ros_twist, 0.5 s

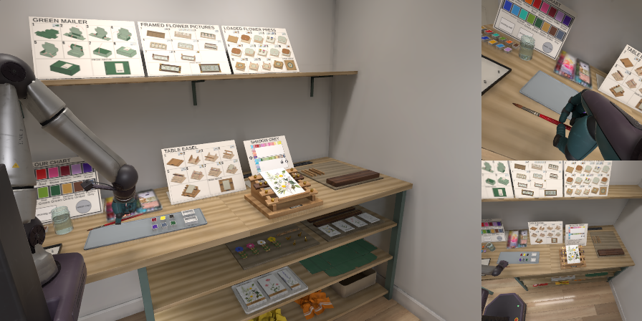R 345 -182 134, 3 19 -98, 100 -5 2, 0, tips 18 36 106, 19 53 108, 6 44 67, -10 41 60, -22 40 54. Base. Camera -597 -272 580, 89 -36 -27, -38 -92 -4

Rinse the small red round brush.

twist: {linear: {x: -0.018, y: 0.010, z: -0.185}, angular: {x: 0.08, y: 0.03, z: 0.02}}
gripper: {position: 0.000}
thumb: {thumb_x: 0.000, thumb_y: 0.000, thumb_z: 0.000}
index: {index_x: 0.000, index_y: 0.000, index_z: 0.000}
middle: {middle_x: 0.000, middle_y: 0.000, middle_z: 0.000}
ring: {ring_x: 0.000, ring_y: 0.000, ring_z: 0.000}
little: {little_x: 0.000, little_y: 0.000, little_z: 0.000}
cmd_vel: {linear: {x: 0.000, y: 0.000}, angular: {z: 0.000}}
